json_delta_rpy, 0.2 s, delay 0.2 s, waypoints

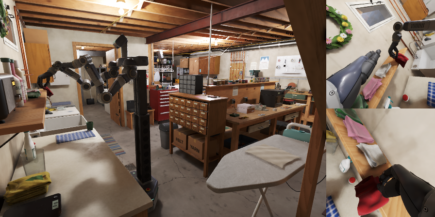R 702 -200 498, 17 0 -98, 87 47 15, 0, tips 15 46 121, 21 59 125, 4 56 124, -13 53 121, -27 55 109. L 553 75 599, 36 -41 -84, -55 63 -55, 28, tips 55 -104 74, 27 -144 97, 4 -150 106, -17 -145 97, -40 -123 85. Base. Camera 675 1615 630, -54 -82 -21, -83 55 -1

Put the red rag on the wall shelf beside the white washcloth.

{"right": {"position": {"x": 28.1, "y": 0.6, "z": -0.9}, "rotation": {"roll": 0.2, "pitch": -1.1, "yaw": 0.0}, "thumb": {"thumb_x": 1.6, "thumb_y": 11.7, "thumb_z": -5.1}, "index": {"index_x": -0.6, "index_y": -11.1, "index_z": -4.2}, "middle": {"middle_x": 0.6, "middle_y": -2.7, "middle_z": -1.5}, "ring": {"ring_x": 0.0, "ring_y": 0.8, "ring_z": 0.0}, "little": {"little_x": 0.1, "little_y": 0.0, "little_z": 0.0}}, "left": {"position": {"x": -0.1, "y": -0.5, "z": 0.1}, "thumb": {"thumb_x": 0.2, "thumb_y": 0.0, "thumb_z": 0.8}, "middle": {"middle_x": 0.0, "middle_y": -3.1, "middle_z": -4.1}, "ring": {"ring_x": 0.0, "ring_y": -0.1, "ring_z": -0.1}, "little": {"little_x": -0.5, "little_y": 0.0, "little_z": 0.1}}, "base": {"forward": -0.2, "left": 0.3, "turn_left": 0.0}}
